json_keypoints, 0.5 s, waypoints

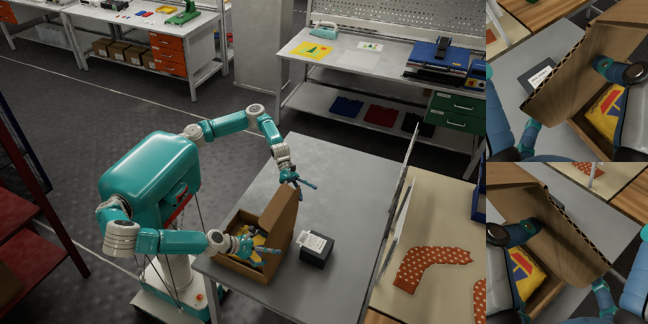R 602 -114 1066, 64 58 -50, 22 -77 -60, 70, tips 0 -42 123, 96 0 108, 0 42 123, -92 0 112. L 610 165 1064, 60 -62 -51, -25 -75 61, 70, tips 0 42 123, 96 0 109, 0 -41 123, -96 0 108. Base. Camera 892 -790 2131, -36 66 -66, 89 46 -3
{"right": {"points": [525.4, -183.2, 1126.5, 592.3, -79.0, 1093.3, 612.4, -148.3, 1039.1], "thumb": [0.0, -41.7, 122.7], "index": [96.3, 0.0, 108.5], "middle": [0.0, 41.9, 123.2], "ring": [-92.3, 0.0, 112.0]}, "left": {"points": [538.1, 239.2, 1125.3, 598.8, 131.6, 1091.5, 621.7, 199.1, 1037.0], "thumb": [0.0, 41.7, 123.4], "index": [96.1, 0.0, 108.5], "middle": [0.0, -41.5, 123.2], "ring": [-96.0, 0.0, 108.3]}, "base": [0.0, 0.0, 0.000]}

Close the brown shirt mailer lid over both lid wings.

{"right": {"points": [516.9, -176.5, 1131.7, 592.9, -79.5, 1096.8, 600.2, -147.6, 1038.8], "thumb": [0.0, -42.0, 122.7], "index": [95.9, 0.0, 108.3], "middle": [0.0, 42.2, 123.1], "ring": [-96.2, 0.0, 108.0]}, "left": {"points": [528.0, 232.6, 1130.1, 599.0, 132.2, 1094.2, 608.9, 199.7, 1036.3], "index": [96.7, 0.0, 108.3], "ring": [-96.1, 0.0, 108.2]}, "base": [-0.2, 0.0, 0.000]}
